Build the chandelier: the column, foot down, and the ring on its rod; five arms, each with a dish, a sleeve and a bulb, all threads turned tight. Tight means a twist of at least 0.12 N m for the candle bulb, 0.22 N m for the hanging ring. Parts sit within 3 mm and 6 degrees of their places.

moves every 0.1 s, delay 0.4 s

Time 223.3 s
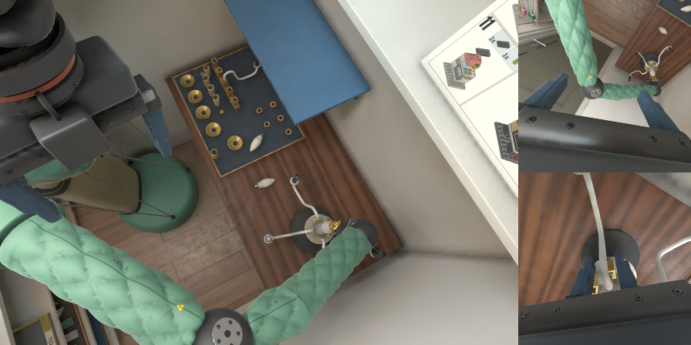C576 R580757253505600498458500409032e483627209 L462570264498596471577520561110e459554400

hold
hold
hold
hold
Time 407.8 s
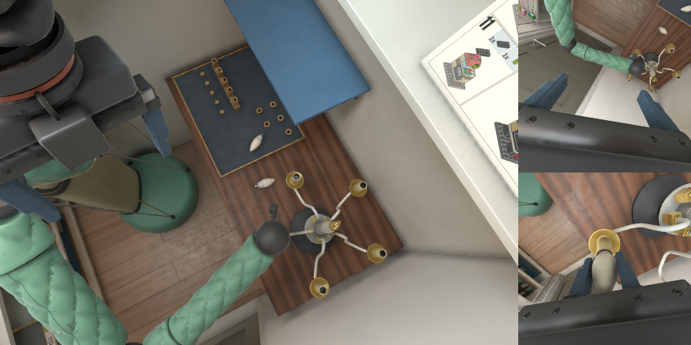C576 R513738251502600500600498499035e417707171 L463570264498596471577520561110e459556400

R499499501500509500500
R499499501500505500500
R499499501
hold
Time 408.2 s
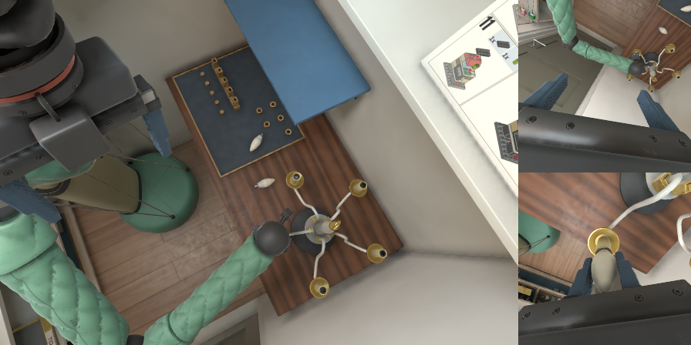C576 R512738251502600500591499458034e416712174 L462570264498596471577520561110e459556400

hold
R499499501500501500512
hold
hold
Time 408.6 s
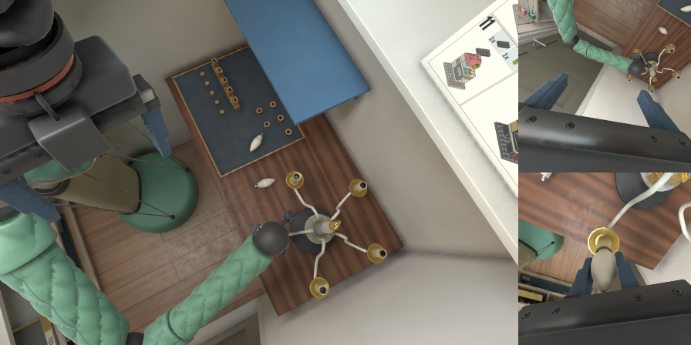C576 R512738251502600501589499455034e416712174 L462570264498596471577520561110e459556400

hold
hold
hold
R501488505
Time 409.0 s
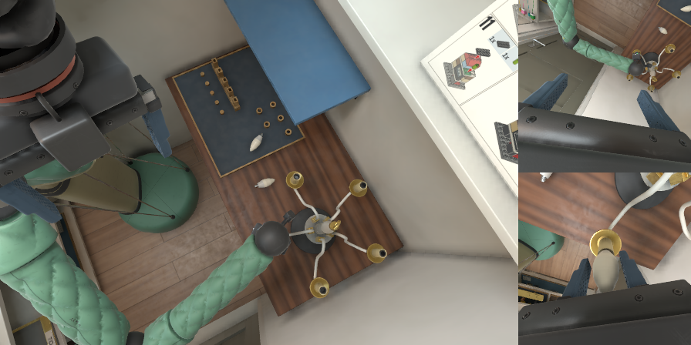C576 R513738251501600501589499454046e416713174 L463570264498596471577520561110e459556400

R503478510500499500500
R503476515500496500500e520496509
R502481518499491500500
R498496525499480500500e518493506
R494513533500467500500e517486501
R492524540500456500500e518491505
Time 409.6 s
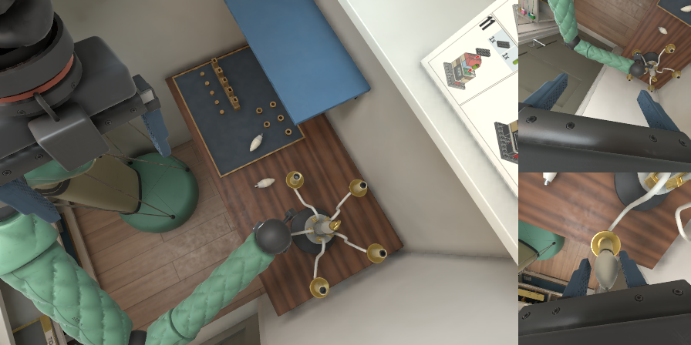C576 R514732254501600501589499455046e421712176 L462570264498596471577520561110e459556400

R492529543500450499500
R493530544500448499500
R494529543499446500500
R495527541499446500500
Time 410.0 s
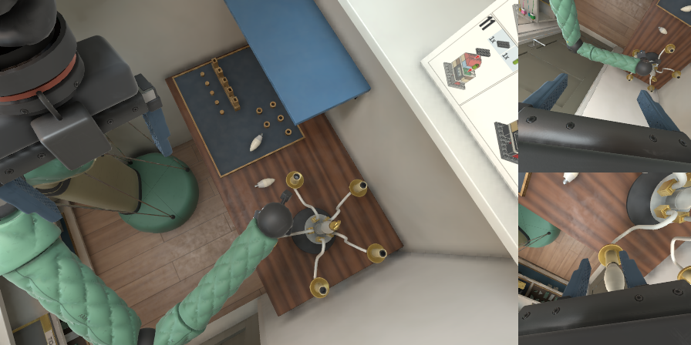C576 R513734266501600500600499493046e428707178 L463570264498596471577520561110e459556400

R497526540500447500500e521501520
R498525539500447500500e523499521
R499522537499447499500
R501522537499447499500
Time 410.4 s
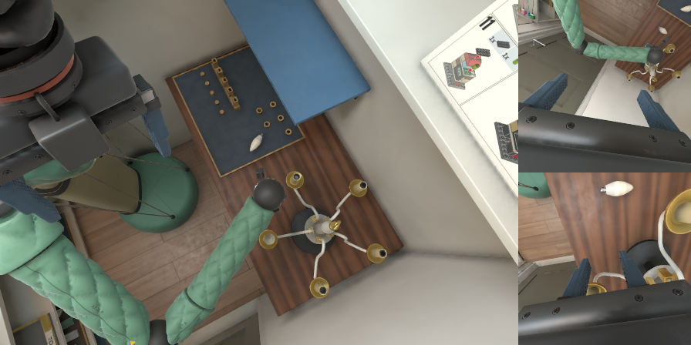C576 R511748285501600500574499567046e436710186 L462570264498596471577520561110e459556400

R503522538499446500500
R506520537497447498500
R508519537496448495500e528493529
R511518537493447493500
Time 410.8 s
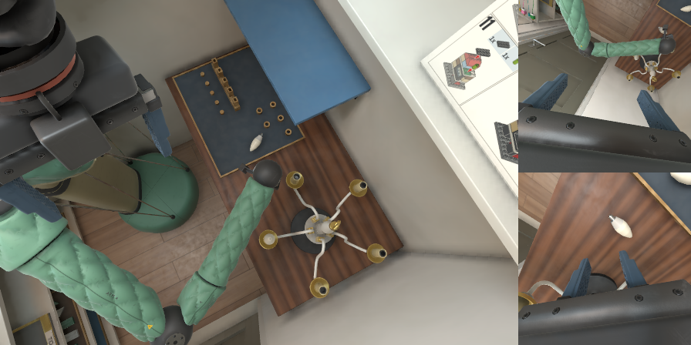C576 R511761304502600500491500600046e446709196 L462570264498596471577520561110e459556399

R515515535490449491500
R517513535486450489500
R520511536483451488500
R524509536479454488500e534480546
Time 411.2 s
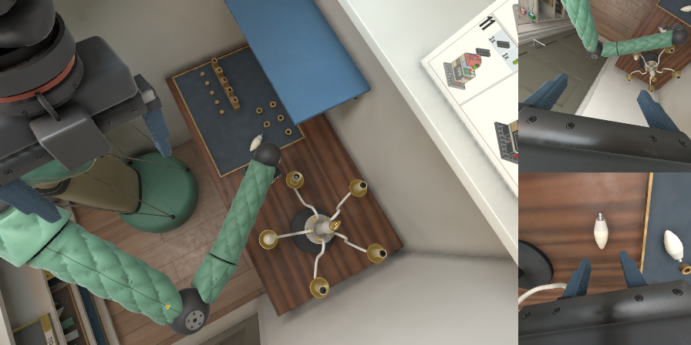C576 R515770320509599496422510561046e458707208 L463570264498596471577520561110e459556399

R528507539475454487500
R531504541471457487500
R534503544469462486500
R536501545473475483500
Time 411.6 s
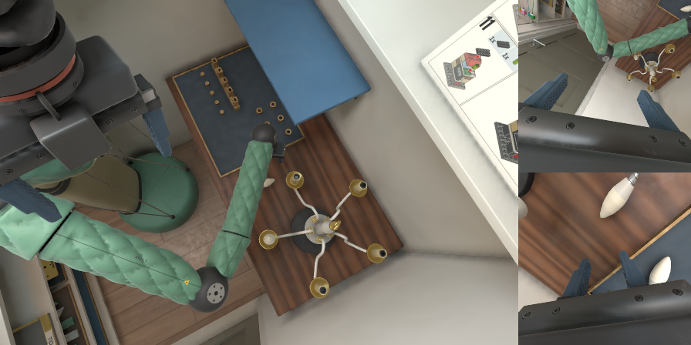C576 R525777335533593486406531487046e472700225 L462570264498596471577520561110e459556399

R537499547478485481500e513493578
R536499549485494481500e505500580
R534499550491499482500
R531501551495500486500
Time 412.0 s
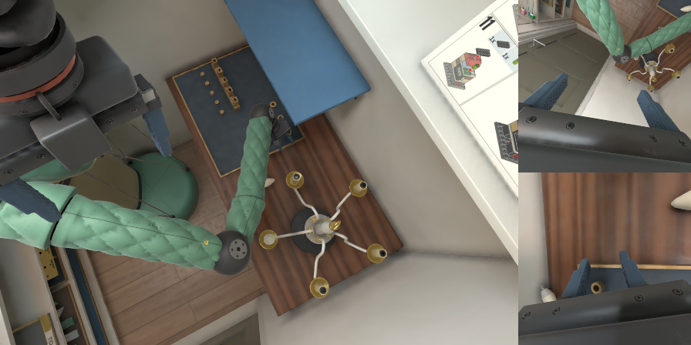C576 R541779354562574474436528428046e484691253 L463570264498596471577520561110e459556399

R529503552498500492500
R525505549500500496500
R519507543
R512507532501501500500
